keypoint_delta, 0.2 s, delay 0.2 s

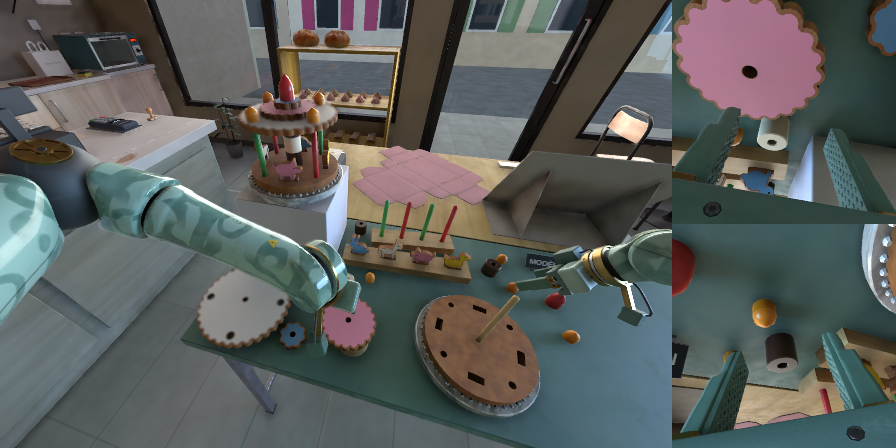R 446 454 326, -23 87 43, -88 0 -47, 59. L -3 445 273, 14 91 39, -95 0 32, 66. Base. Head 0 41. Camera 535, 0 66 75, 100 0 0

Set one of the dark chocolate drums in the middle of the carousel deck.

R499537541468474531481475528 L493538529551473542522473526
